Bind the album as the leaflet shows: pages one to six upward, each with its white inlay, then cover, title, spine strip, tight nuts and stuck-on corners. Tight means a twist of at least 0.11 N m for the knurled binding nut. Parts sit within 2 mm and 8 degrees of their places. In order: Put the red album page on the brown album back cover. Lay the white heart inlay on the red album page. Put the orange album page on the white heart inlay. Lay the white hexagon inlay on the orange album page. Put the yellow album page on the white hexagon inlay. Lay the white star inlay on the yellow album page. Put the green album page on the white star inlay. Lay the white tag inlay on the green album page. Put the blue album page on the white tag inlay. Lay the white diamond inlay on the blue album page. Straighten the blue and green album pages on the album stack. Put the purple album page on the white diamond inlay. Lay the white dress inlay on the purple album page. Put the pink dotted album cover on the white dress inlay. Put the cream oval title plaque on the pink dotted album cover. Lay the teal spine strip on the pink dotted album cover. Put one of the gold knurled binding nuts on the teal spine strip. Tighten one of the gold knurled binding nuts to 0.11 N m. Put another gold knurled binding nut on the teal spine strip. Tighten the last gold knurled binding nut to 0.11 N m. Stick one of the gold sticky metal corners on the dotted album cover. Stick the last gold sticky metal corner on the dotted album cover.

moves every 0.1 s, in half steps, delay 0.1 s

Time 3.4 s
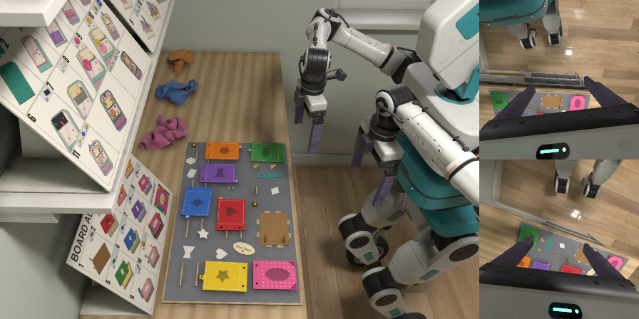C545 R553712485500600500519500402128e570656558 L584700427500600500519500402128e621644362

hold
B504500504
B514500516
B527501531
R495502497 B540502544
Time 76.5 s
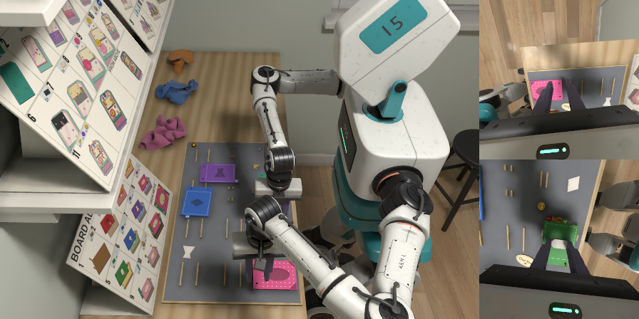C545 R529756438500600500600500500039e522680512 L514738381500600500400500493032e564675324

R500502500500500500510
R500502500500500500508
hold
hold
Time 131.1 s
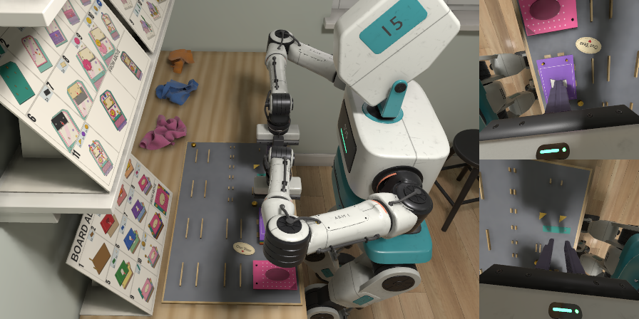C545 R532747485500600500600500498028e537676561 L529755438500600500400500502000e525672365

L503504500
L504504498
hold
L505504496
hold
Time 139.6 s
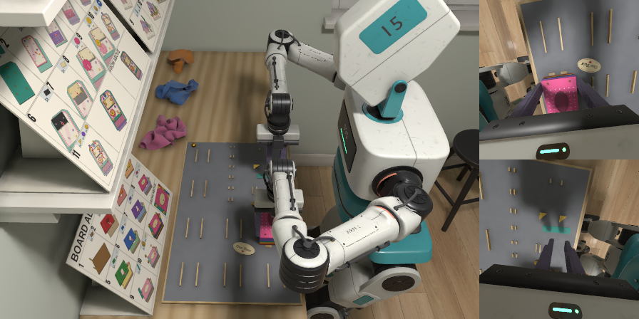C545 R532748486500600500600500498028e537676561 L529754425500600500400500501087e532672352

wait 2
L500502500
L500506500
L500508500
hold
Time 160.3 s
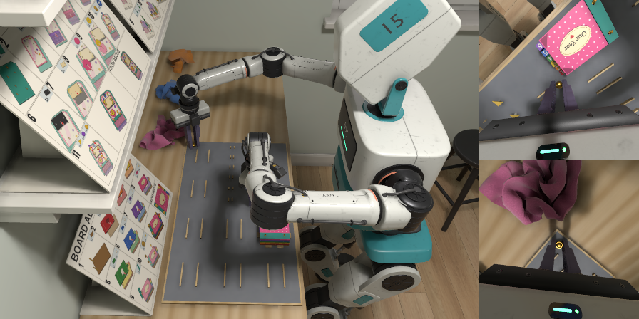C545 R460763529500600501586500551017e531687552 L515759460500600500447500415016e519672387

L501446496500494500500
L503460478500468500500
L507478456500438500500e511474456
L510488441500418500500e515476444
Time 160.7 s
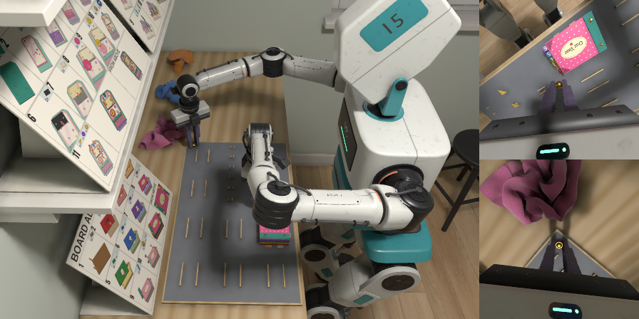C545 R460763529500600500586500551017e531687552 L516751455499600500470500405016e521666381

L512490435500406497500e518480439
L512494430500400497500e522482437
L512496430498400499500
L512500430500400500500
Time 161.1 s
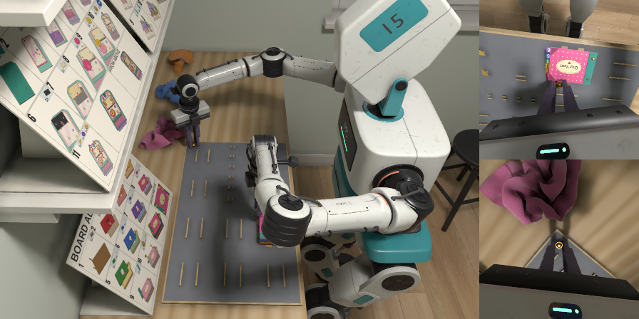C545 R460763529500600500586500551017e531687552 L518749441500600500533500406016e525663371

L513502433500402500500
L511504442498416499500e526492452
L508506454498432499500e523490464
L506506467500452500500
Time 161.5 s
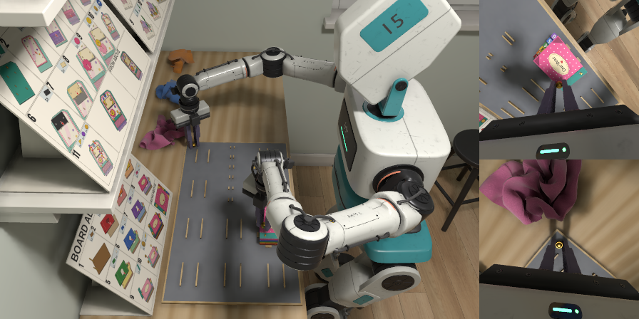C545 R460763529500600500586500551017e531687552 L521750427500600500588500453016e532661356

L503504478500470500500
L501502488498484499500
L501502496498492499500
hold
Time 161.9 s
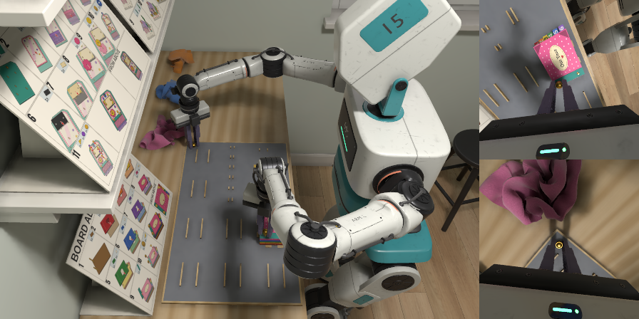C545 R460763529500600500586500551017e531687552 L522751424500600500594500467016e534661353

hold
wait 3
L500504500
L500510500
L502512501
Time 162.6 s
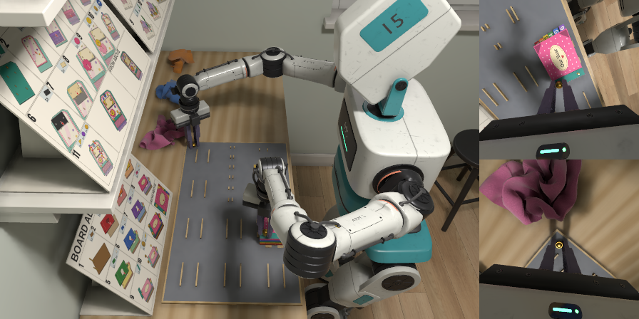C545 R460763529500600501586500551017e531687552 L522751424500600500594500467016e534661353

L502512501502500501500
L500508500
hold
R500500500
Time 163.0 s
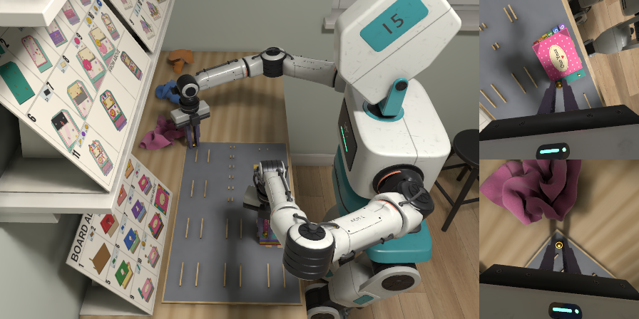C545 R460763529500600501586500551017e531687552 L522753424500600500594500467016e533662353

hold
hold
L500504500500550500500
L500504500500600500500
L500504500500616500500e500506497
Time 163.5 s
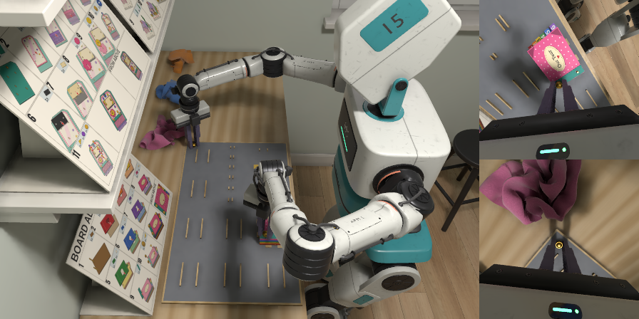C545 R460763529500600501586500551017e531687552 L522753424500600500576500435016e533663353

L500504500500618500500
L500504500500618500500
L500504500500618500500e500506497
L500504500500620500500
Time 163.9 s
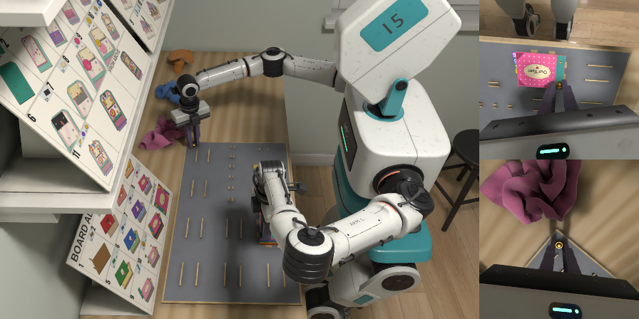C545 R460763529500600501586500551017e531687552 L522753424500600500498500400016e533665352

L500504500500620500500
L500504500500618500500e500504497
L500504500500618500500
L498504499500618500500
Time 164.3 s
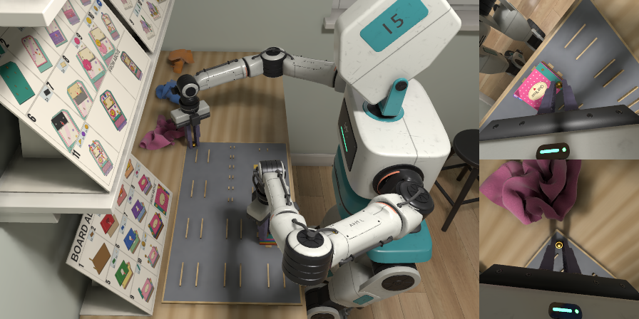C545 R460763529500600501586500551017e531687552 L522753424500600500420500439016e533666352

L498504499500618500500e500504497
L498504499500620500500
L498504499499620502500
L498504499499618502500e500504497
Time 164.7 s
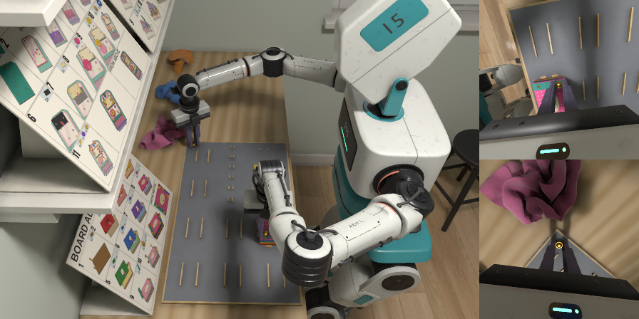C545 R460763529500600501586500551017e531687552 L522753424500600500401500514016e533667352

L498504499500618500500
L498504499500618500500
L498504499500618500500e499502502
L498504499500618500500
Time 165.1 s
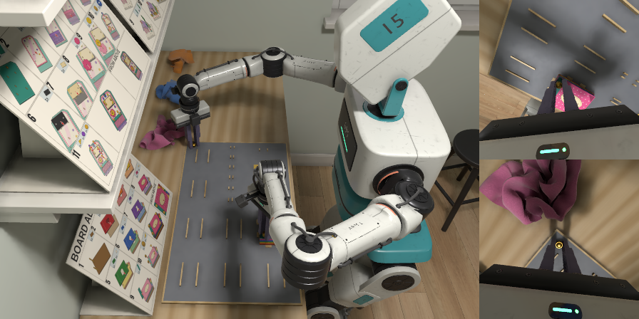C545 R460763529500600501586500551017e531687552 L522753424500600500458500591016e533668352

L498504499500620500500
L498504499500620500500e499506502
L498504499500618500500
L498504499500618500500e500502500
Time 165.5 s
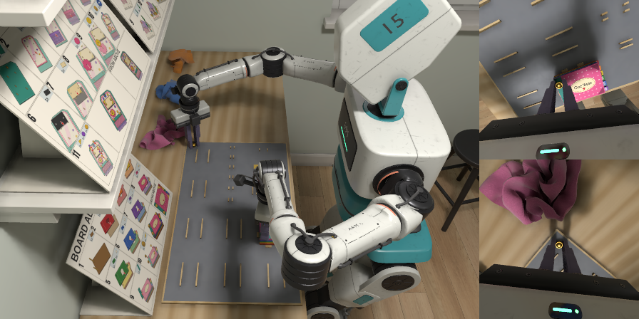C545 R460763529500600501586500551017e531687552 L522753424500600500535500594016e533669351

L500504500500610500510
L500504500500570500500
hold
hold
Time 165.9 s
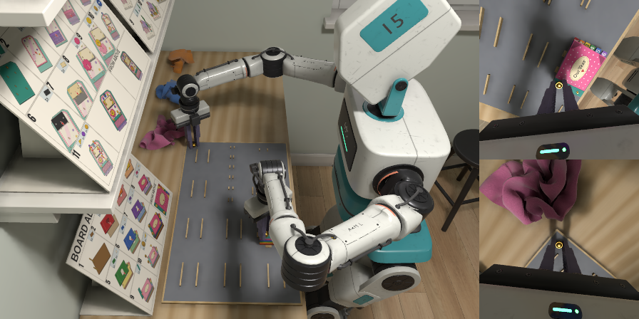C545 R460763529500600501586500551017e531687552 L522753424500600500584500554016e533669351

hold
hold
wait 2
L498498499500452500500
L498498499500402500500e500492503
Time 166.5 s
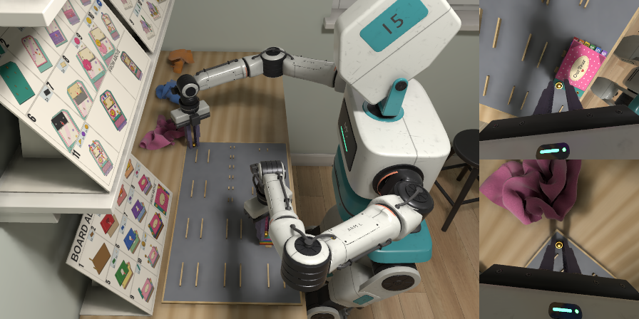C545 R460763529500600501586500551017e531687552 L522754424500600500581500558026e533670351

L500498500500384500500
L500498500500382500500
L500500500500382500500e500494503
L500500500500382500500
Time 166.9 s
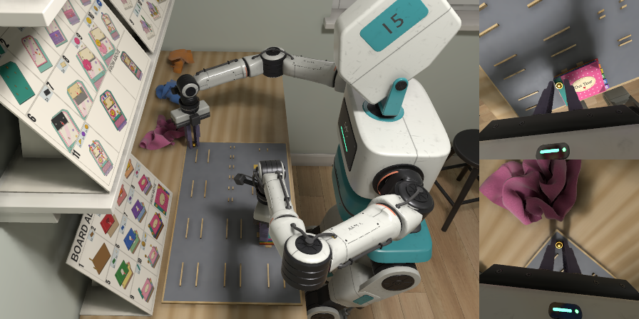C545 R460763529500600501586500551017e531687552 L522753424500600500518500598026e533669351

L500498500500384500500
L500498500500384500500e499494504
L500498500500382500500
L500498500500382500500
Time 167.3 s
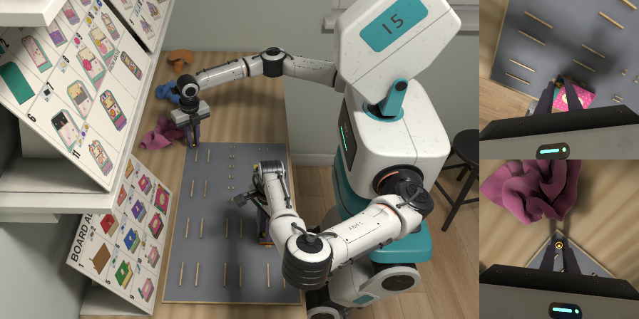C545 R460763529500600501586500551017e531687552 L522753424500600500427500568026e533667352

L502500501500384500500e499494504
L502502501498384499500
L500500500498382499500e499492502
L498500499500382500500
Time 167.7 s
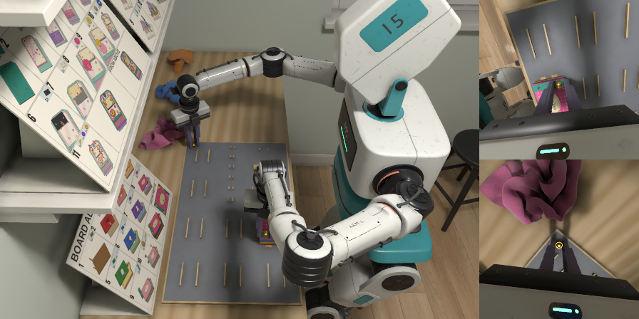C545 R460763529500600501586500551017e531687552 L522753424500600500401500485026e533666352

L500500500500384500500e500492503
L500500500500384500500
L500500500500382500500
L500500500500382500500e501494498
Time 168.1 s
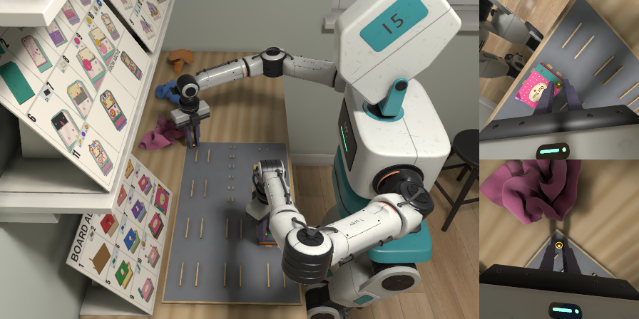C545 R460763529500600501586500551017e531687552 L522753424500600500450500414026e533665352

L500500500500384500500
L500500500500384500500e502490501
L500500500500382500500
L500500500502382501500e503492500
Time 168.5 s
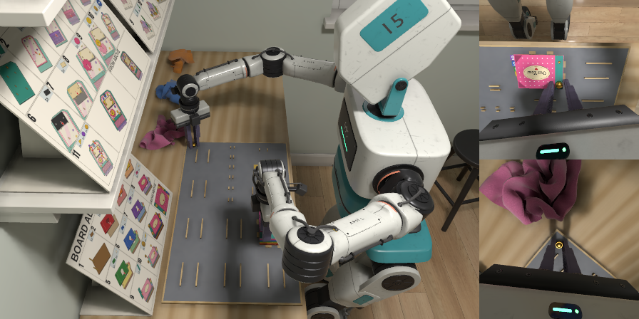C545 R460763529500600501586500551017e531687552 L522753424500600500525500403026e533664353

L500500500502384501500
L500500500500392500473e500490503
L500500500500432500500
L500500500500476500500
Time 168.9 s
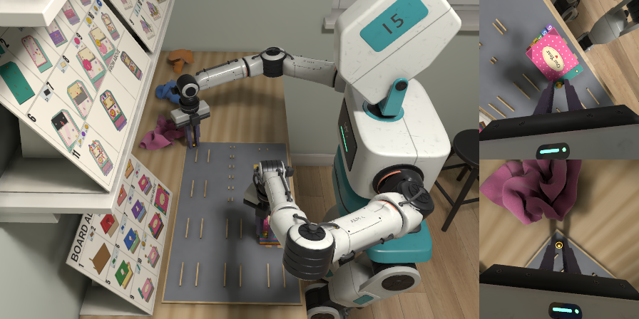C545 R460763529500600501586500551017e531687552 L522753424500600500593500462026e533661354

hold
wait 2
L500500500
hold
hold
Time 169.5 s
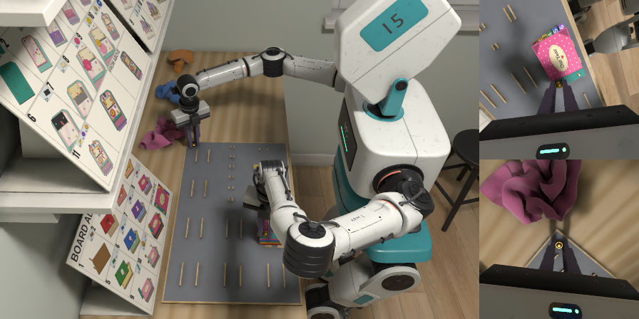C545 R460763529500600501586500551017e531687552 L522753424500600500594500467017e533661353

L500500500500550500500
L500500500500600500500
L500500500500616500500e500506497
L500500500500616500500
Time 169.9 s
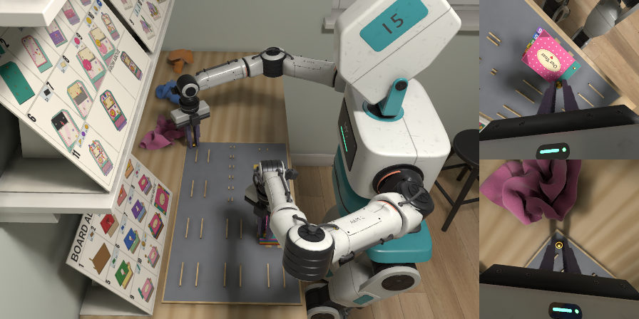C545 R460763529500600501586500551017e531687552 L522753424500600500568500426017e533663353

L500500500500618500500
L500500500500618500500e500504500
L500500500500616500500
L500500500500616500500
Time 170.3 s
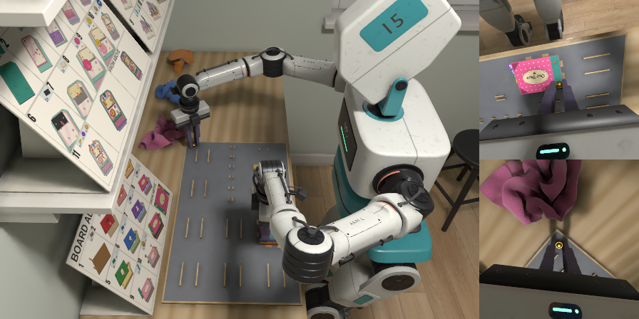C545 R460763529500600501586500551017e531687552 L522753424500600500474500403017e533664352

L501500498500618500500e500502500
L501500498500618500500
L500500500500618500500
L500500500500618500500
